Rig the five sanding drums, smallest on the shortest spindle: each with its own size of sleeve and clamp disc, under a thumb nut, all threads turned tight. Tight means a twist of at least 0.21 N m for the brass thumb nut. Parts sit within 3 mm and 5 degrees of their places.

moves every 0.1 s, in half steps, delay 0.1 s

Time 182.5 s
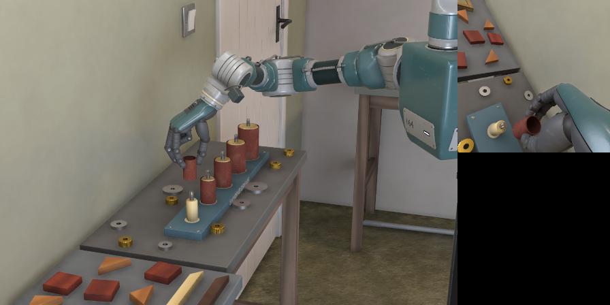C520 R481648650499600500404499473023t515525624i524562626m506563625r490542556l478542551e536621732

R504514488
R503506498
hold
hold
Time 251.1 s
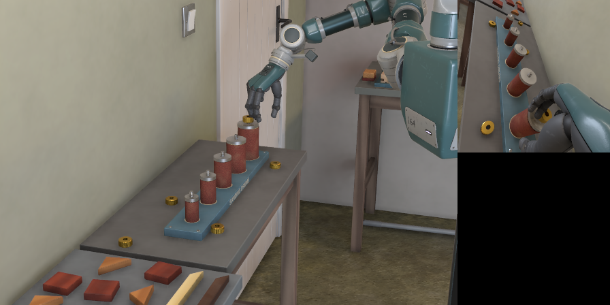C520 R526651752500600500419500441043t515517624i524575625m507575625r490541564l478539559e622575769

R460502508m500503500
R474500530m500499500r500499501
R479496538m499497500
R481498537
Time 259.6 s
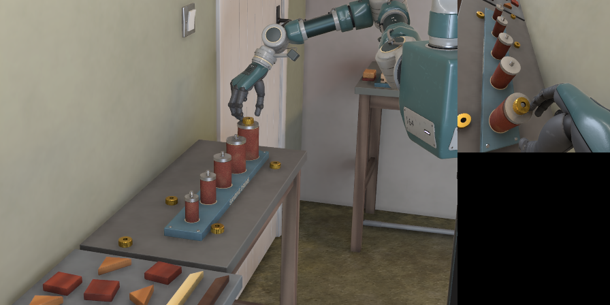C520 R517653764500600500419500441043t516517624i524575625m506576625r490540566l478539559e613581771

R494500448i500501500
R514500438e506478494
R520498455e510480494
R512498481
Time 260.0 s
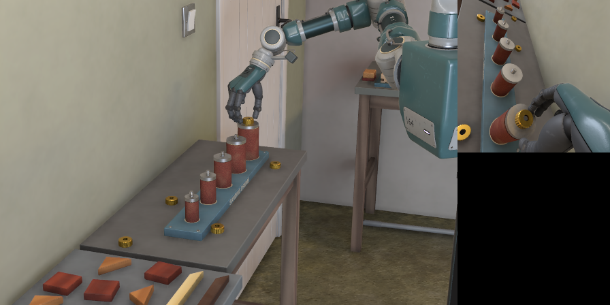C520 R516652755500600501419501441043t516517624i523575625m506576625r490540566l478539559e613577770

hold
hold
R499498498500488500500t499503500i500498500m500497500
R496498498500478500500t499505500i500496500m500495500
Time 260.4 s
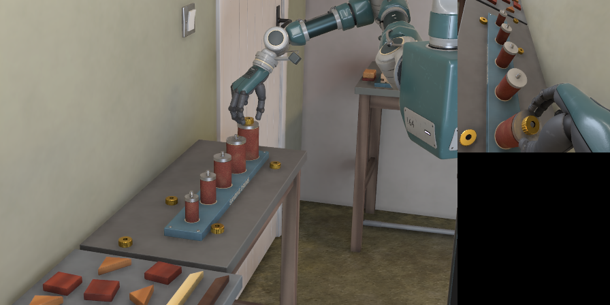C520 R517653754500600500419500441043t516517624i523575625m506576625r490540566l478539559e613578771

R495500499500472500500m500495500
R496500498500468500500t500504500i500496500m500495500
R499498498500456500500t500503500i500496500m500495500
R502498499500448500500t500503500m500495500
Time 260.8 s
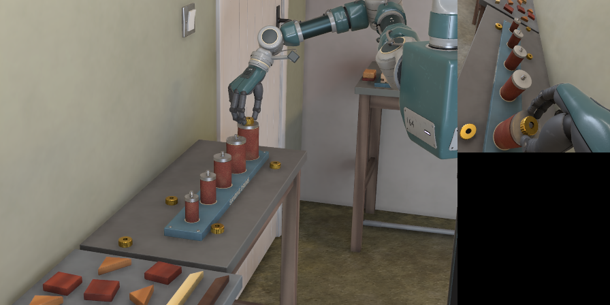C520 R516653754500600501434501425033t515522624i523571625m506569625r490540566l478539559e608583772

R501500497500462500500t500504500i500496500m500495500
Rt500504500i500497500m500495500
R502498496500508500500t500501500i500497500m500495500
R503498498500524500500t500499500i500496501m500499500
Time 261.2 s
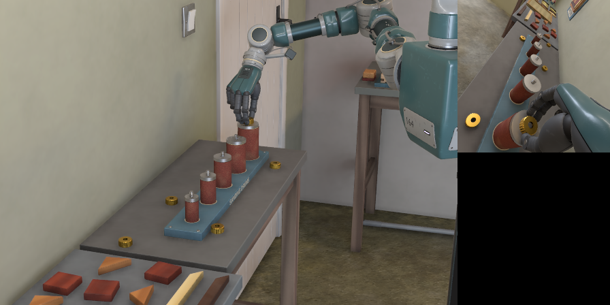C520 R516653754500600501451501413025t515525624i523566625m506564626r490540566l478539559e605586772

R502500499500554500500
R502500499502580499500i500495500
R503498501502592499500t501508498i500497498m500495498
R503498501503590501500t502521495i499491497m499488496r500501498l501500498
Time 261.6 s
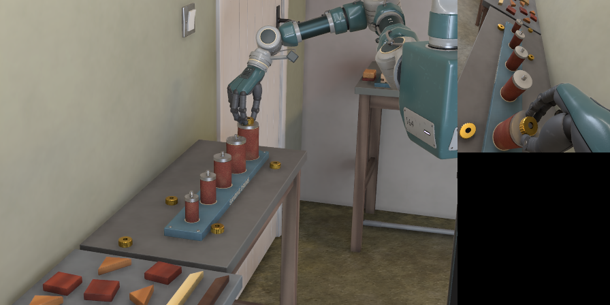C520 R516653754501600501420501440026t514523624i524563626m506565626r490540566l478539559e612577770

R501498502501580502500t503532489i498486494m499483492r500500497
R501498502501566502500t504532488i497483494m499481491l501501497
R500498500501550502500i497483494m499481491r500500497e452404455
R500496500503536501500t503531488r500500497l501500498e450424456
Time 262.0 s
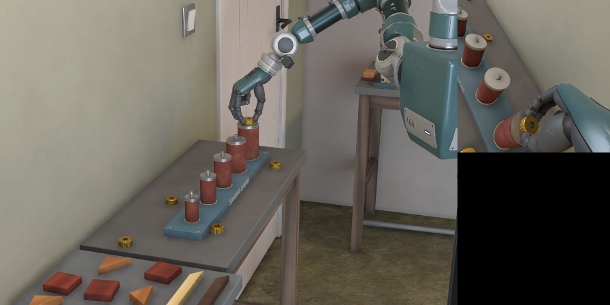C520 R516653754501600500400501491021t515527624i525563625m506563626r490540563l479540556e607555761

R500496500501526502500r500500497l500500498
R502498499500524500500r500500497l500500498e459458466
R503498498500528500500e495498499
R504500500500540500500t503532487m501483492r500501497l500501498
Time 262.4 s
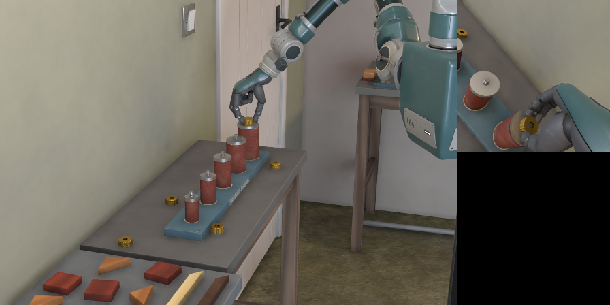C520 R516653754501600500400501507020t515527624i525562625m505562625r490540560l479540554e601547756

R504500500501548502500
R504498500501552502500
R503498498502554499500r499501499l500501498
R503498501502556499500
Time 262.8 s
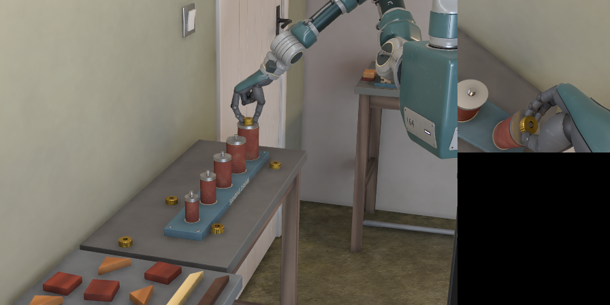C520 R516653754500600500408500539020t515527624i525562625m507563626r491541557l479541552e606558763

R503498501502554499500
R504498500500554500500r500501499
R504500500500552500500
R503498501500548500500
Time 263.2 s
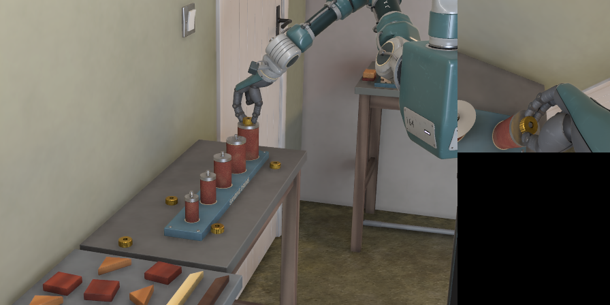C520 R516653754500600500430500571020t515527624i525562625m507563626r490542556l478542551e601563766

R504498500502538499500
R504498500502522499500
hold
hold
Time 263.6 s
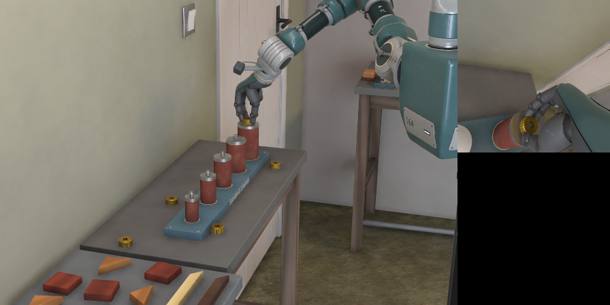C520 R516653754500600501447500585020t514527624i525562625m508563626r490542556l478542551e597567767

R503498501500516500500
R500498500500532500500
R500498500500540500500
R502498499500542500500t507532487m498481491r500501500
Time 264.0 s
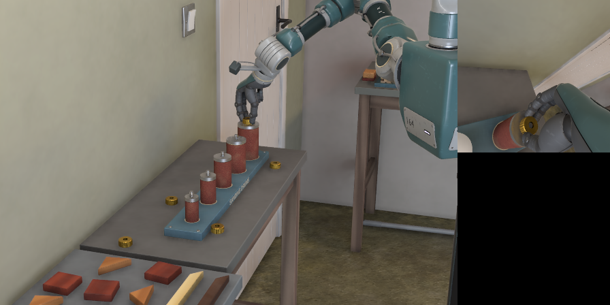C520 R516653754500600500463500593020t512527624i525561625m508563626r490542556l478542551e593571768

R502496499502542499500
R504496500502538499500
R503496498500524500500
Rt509533487
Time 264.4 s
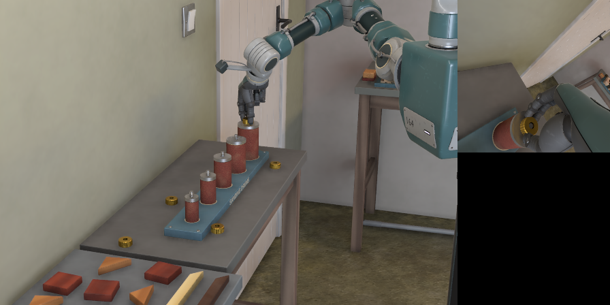C520 R516653754501600500488500599020t512527624i525561625m508563626r490543556l478542551e588579769

hold
hold
R503498498501520502500t511533487
R503498498501538502500
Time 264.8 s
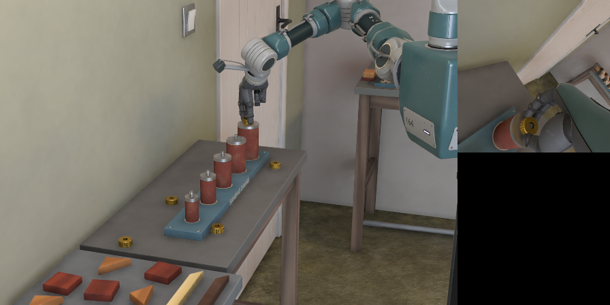C520 R516653754500600500492500600020t512527624i525561625m508563626r490543556l478542551e587581770

R503498498500546500500
R503496498500542500500
R503496498502528499500
Rt513533487m497480490
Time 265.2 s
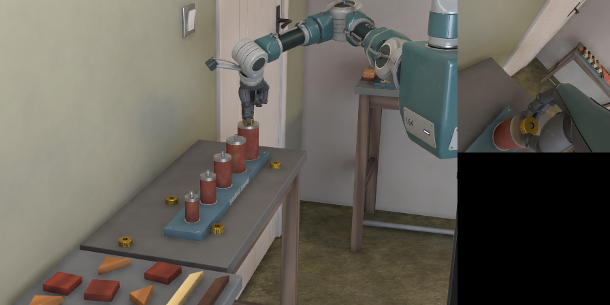C520 R516653754500600500518500598020t511527624i525561625m508564626r490543556l478542551e582591770

R503496498500504500500
hold
Rt515534487i495485494
Rt512526492i497488496m498484493
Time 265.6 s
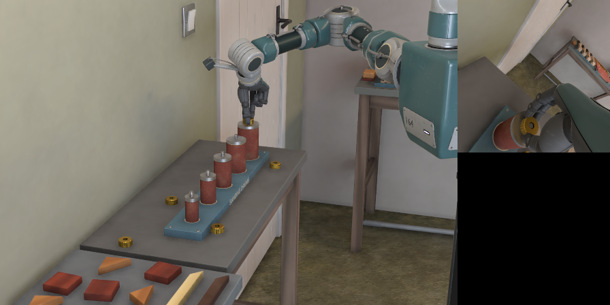C520 R516653754500600500520500598020t511527624i525561625m508564626r490543556l478542551e582592770

Rt504509498i499496499m499494498
R503494498t499500500i501500500m500501500
R503494498t500499500i500501500
R503492498t500499500i500502500m500502500
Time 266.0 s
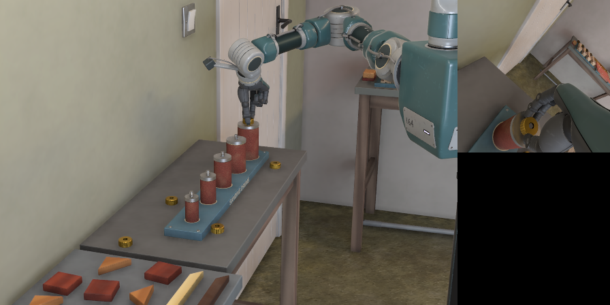C520 R516653754501600500521500598023t511525624i526562626m507565627r490543556l478542551e582592770

R503482498t501498499i500502499m500502499
R502472499500498500500t501495499i500506499m500506499r500499501l500499501
R505472497502488499500t502491500i499512500m500510499r500500503
R509476495502478499500t503490501i498515501m499512500r500499504l500499504
